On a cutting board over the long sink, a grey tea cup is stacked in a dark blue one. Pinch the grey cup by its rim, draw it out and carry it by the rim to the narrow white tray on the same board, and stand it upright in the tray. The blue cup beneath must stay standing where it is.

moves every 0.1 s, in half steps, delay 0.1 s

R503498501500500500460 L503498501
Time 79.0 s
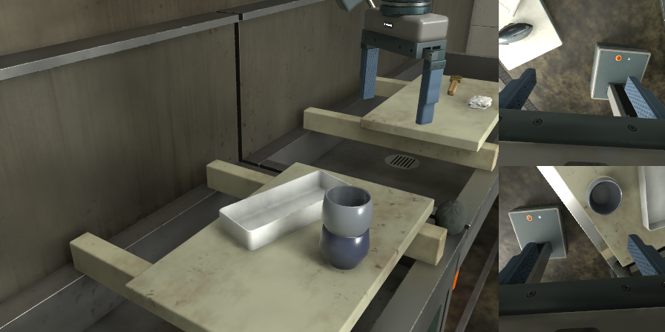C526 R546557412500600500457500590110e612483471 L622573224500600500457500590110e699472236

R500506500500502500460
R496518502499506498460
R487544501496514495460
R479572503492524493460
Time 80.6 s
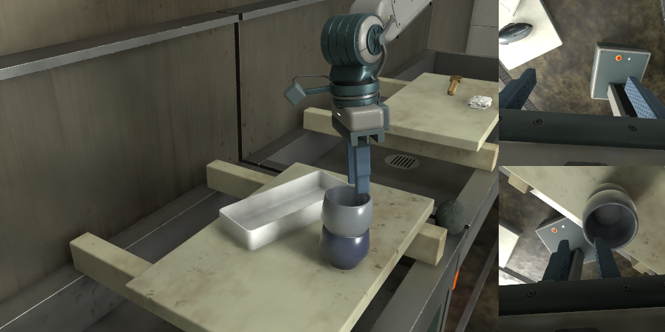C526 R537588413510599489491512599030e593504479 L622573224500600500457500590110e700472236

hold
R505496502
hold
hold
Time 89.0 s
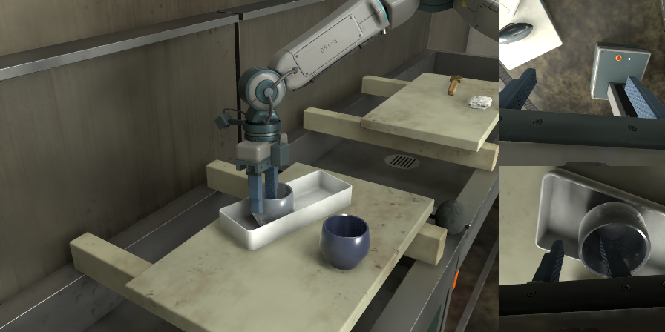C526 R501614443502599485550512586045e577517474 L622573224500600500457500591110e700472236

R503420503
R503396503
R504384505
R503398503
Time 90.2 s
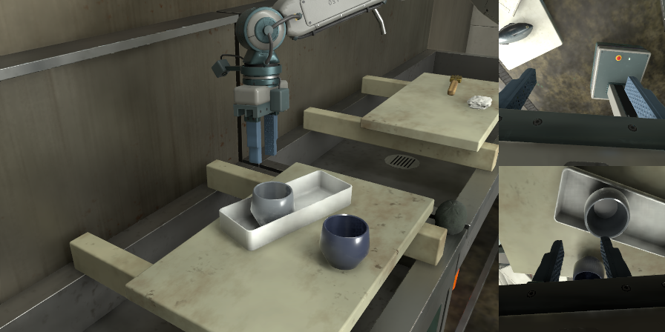C526 R501590444502599485550512586045e584510476 L622573224500600500457500591110e700472236

hold
hold
hold
hold
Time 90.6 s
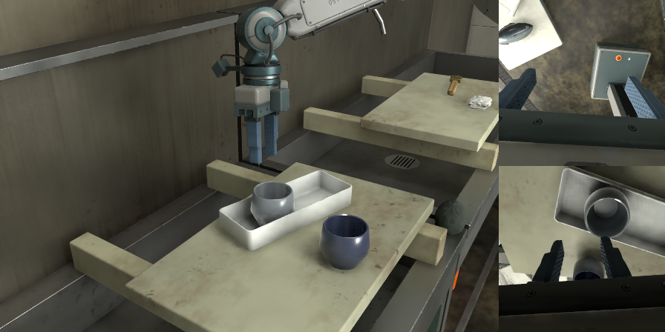C526 R501590444502599485550512586045e584510476 L622573224500600500457500591110e700472236

hold
hold
hold
hold
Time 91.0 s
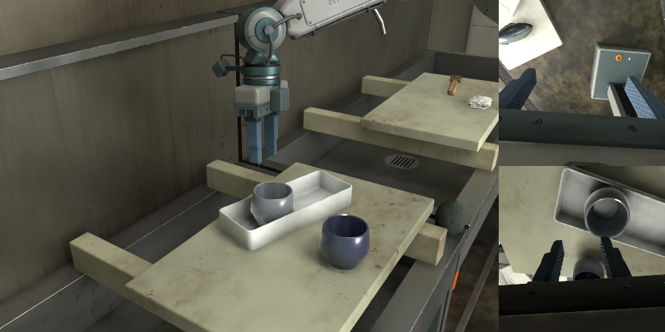C526 R501590444502599485550512586045e584510476 L622573224500600500457500591110e700472236

hold
hold
hold
hold
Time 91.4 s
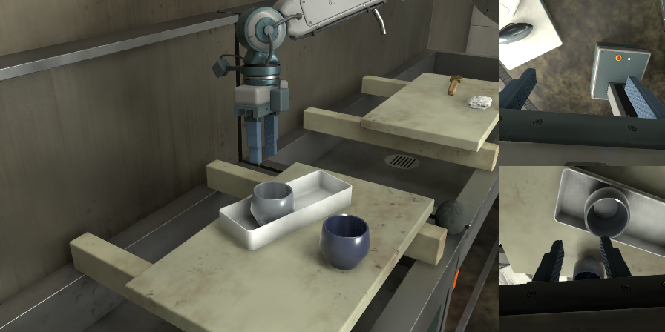C526 R501590444502599485550512586045e584511476 L622573224500600500457500591110e700472236

done
